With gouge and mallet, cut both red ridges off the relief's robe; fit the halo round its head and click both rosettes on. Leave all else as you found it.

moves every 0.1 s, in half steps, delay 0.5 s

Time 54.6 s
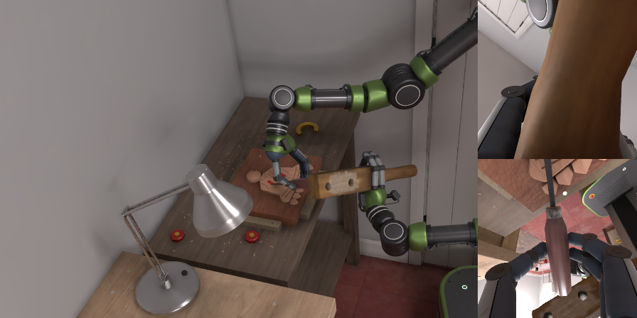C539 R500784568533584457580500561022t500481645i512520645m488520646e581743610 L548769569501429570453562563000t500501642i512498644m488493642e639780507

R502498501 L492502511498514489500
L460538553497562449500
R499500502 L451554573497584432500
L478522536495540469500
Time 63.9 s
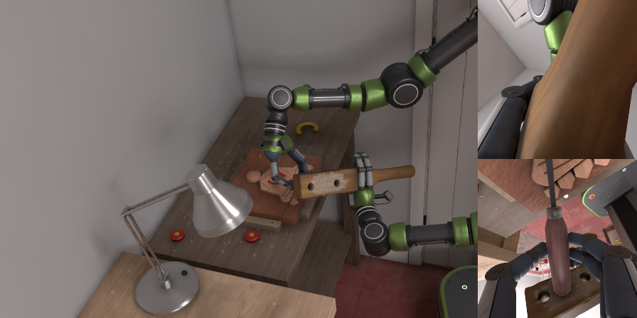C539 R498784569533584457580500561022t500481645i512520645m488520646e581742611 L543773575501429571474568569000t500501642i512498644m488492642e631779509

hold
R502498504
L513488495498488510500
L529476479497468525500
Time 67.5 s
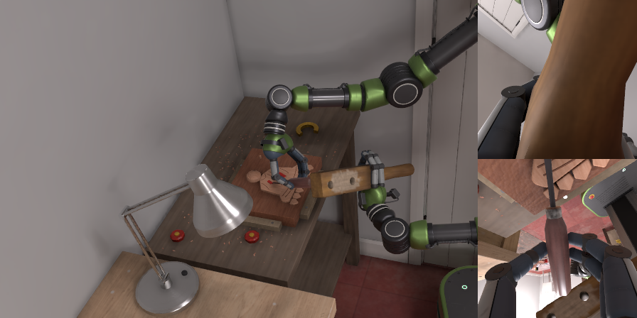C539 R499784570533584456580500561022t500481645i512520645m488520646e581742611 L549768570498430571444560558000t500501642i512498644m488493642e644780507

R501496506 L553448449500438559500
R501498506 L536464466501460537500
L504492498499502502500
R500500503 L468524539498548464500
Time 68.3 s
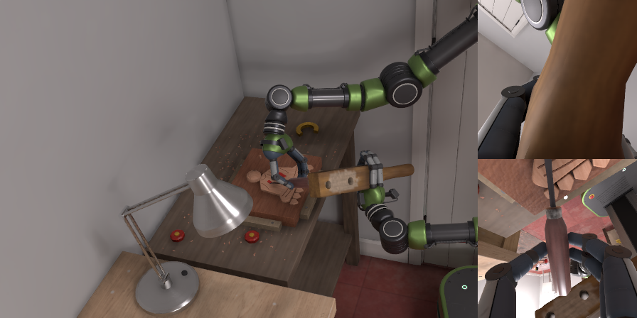C539 R499784570533584457580500561022t500481645i512520645m488520646e580742611 L549768569498429571444560557000t500501642i512498644m488493642e643780507

R505500503 L551452452500442556500
R501498506 L545456456500448549500
L518482485499484516500
L482512522498530479500
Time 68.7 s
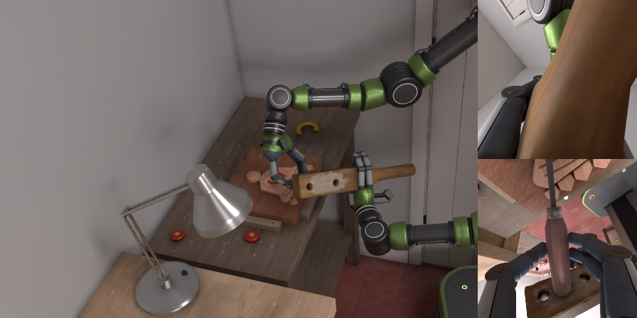C539 R498784570533584456580500561022t500481645i512520645m488520646e580742611 L543773576502429570477568570000t500501642i512499644m488491642e628779509

R500500503 L454540558497570444500
L451548570496582436500
R499500504 L481516531496534475500
R502498504 L518476478496474524500
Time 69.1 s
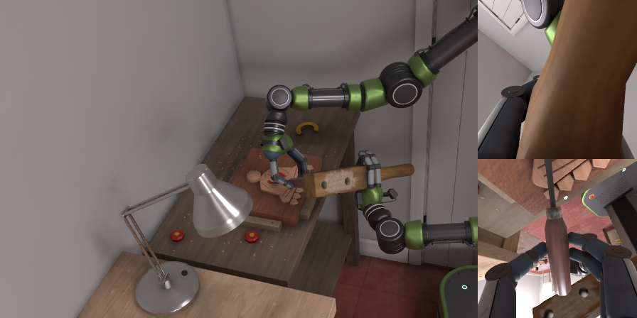C539 R499784570533584456580500561022t500481645i512520645m488520646e580742611 L549768570498430571445560558000t500501642i512498644m488493642e644780507

L547460457499446550500
R501496506 L552450451500438559500
L531470473498468530500
L497498505497512493500
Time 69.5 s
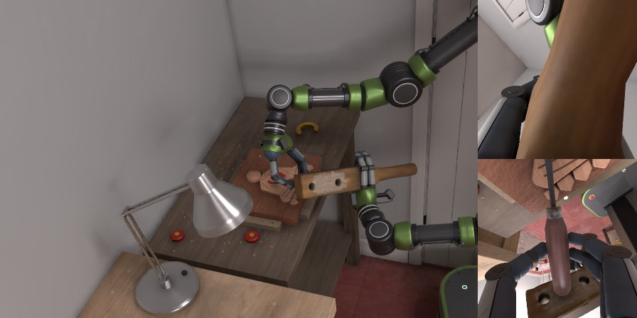C539 R498784570533584457580500561022t500481645i512520645m488520646e580742611 L543773575502429570474567569000t500501642i512498644m488493642e630779509

R500500503 L463530545498558457500
L446552574497586432500
L467534550497556456500
L504490498497496505500
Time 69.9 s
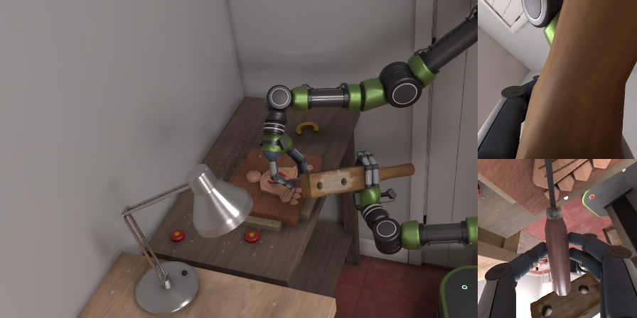C539 R498784570534584456580500561022t500481645i512520645m488520646e580742611 L548768570498430571446560559000t500501642i512498644m488493642e644780507

L531470470497464532500
R504498505 L524466473500470534500
R503498507
hold
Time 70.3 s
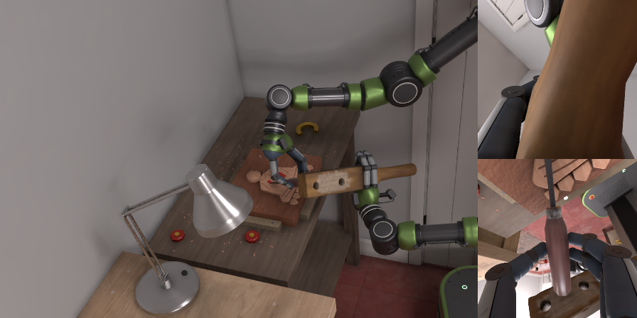C539 R498784570533584457580500561022t500481645i512520645m488520646e580741611 L543773576502429570476568570000t500501642i512498644m488492642e628778509

R500500503
R500500503
L503496502
hold
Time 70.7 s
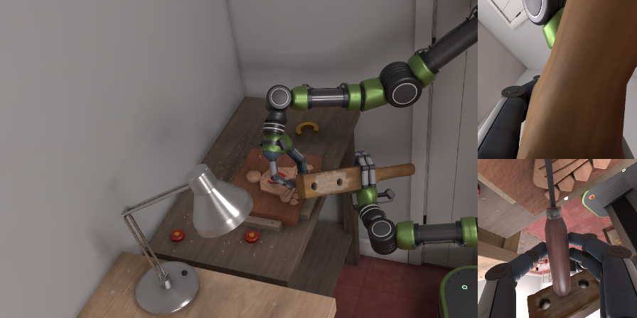C539 R498784570533584456580500561022t500481645i512520645m488520646e580742611 L545770573499430571458565564000t500501642i512498644m488493642e637780508

hold
L506496502
hold
hold
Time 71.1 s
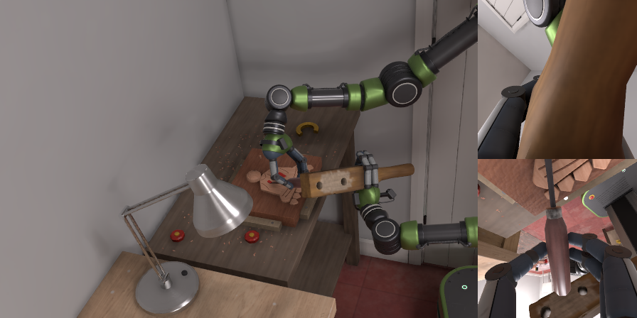C539 R498784570533584457579500561022t500481645i512520645m488520646e580742611 L545770572500429571456564564000t500501642i512498644m488493642e637780508

hold
hold
hold
R503498502
hold
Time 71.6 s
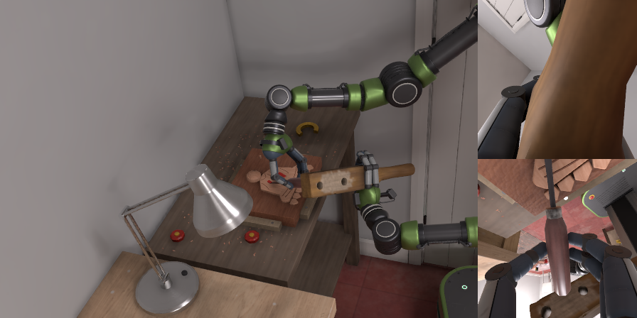C539 R498784570533584457579500561022t500481645i512520645m488520646e580742611 L546770572500429571456564564000t500501642i512498644m488493642e638780508

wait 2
L519484487497478518500
L531476477495464528500
L515486489495482514500
R502498504 L488506514496518485500
L460536550497560452500
L448554574497586432500
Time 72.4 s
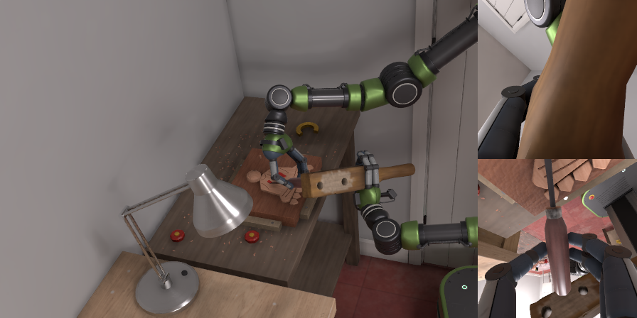C539 R498784570533584457580500561022t500481645i512520645m488520646e580742611 L546770572500429571456564564000t500501642i512498644m488493642e638780508

L471530545496552461500
L506486492495490511500
R506504502 L539464462496452544500
R502498504 L552448451499438560500
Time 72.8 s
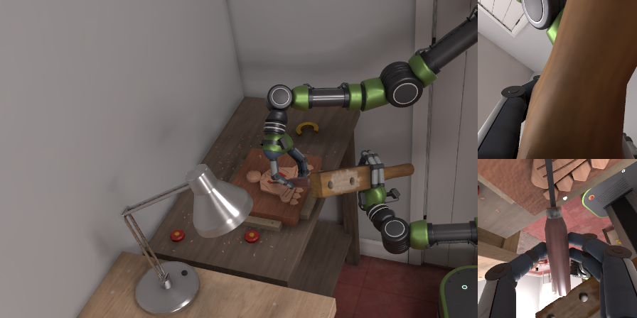C539 R499784570533584457580500561022t500481645i512520645m488520646e580742611 L546770572499429571456564563000t500501642i512498644m488493642e638780507

R503498507 L539460466498458540500
L508488496498498506500
R502500504 L471522534499544467500
L448550566498580437500
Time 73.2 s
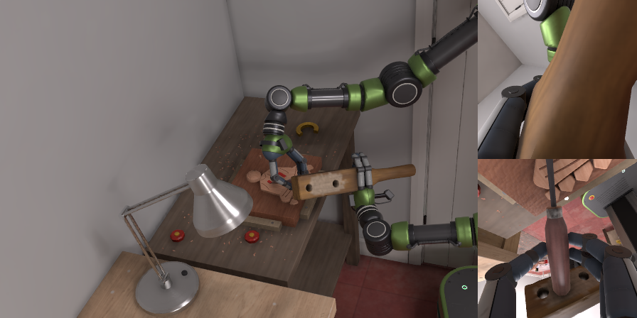C539 R498784570533584457580500561022t500481645i512520645m488520646e580742611 L544772574498430572466568565000t500501642i512498644m488493642e634779508

L459544562496570443500
L492502514495516489500
L529466469496462534500
R505500503 L549454454500442556500
